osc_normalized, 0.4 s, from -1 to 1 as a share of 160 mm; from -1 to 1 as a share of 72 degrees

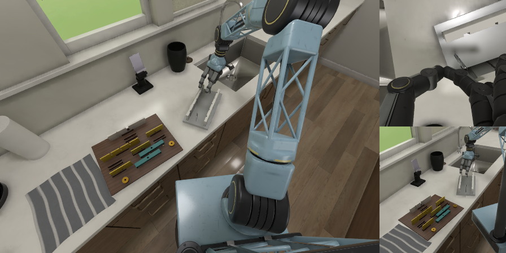R 785 -41 1005, -6 8 -99, -64 76 10, 0, tips 0 -8 173, 30 102 174, 0 8 176, -30 94 176. Camera 11 195 1677, 55 -6 -83, -11 -99 0

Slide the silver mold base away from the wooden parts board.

[-0.003, 0.000, 0.158, 0.000, 0.000, 0.000, 1.00, 0.000, -0.152, 0.070, 0.000, -0.024, 0.010, 0.000, 0.217, 0.131, 0.000, -0.044, 0.012]
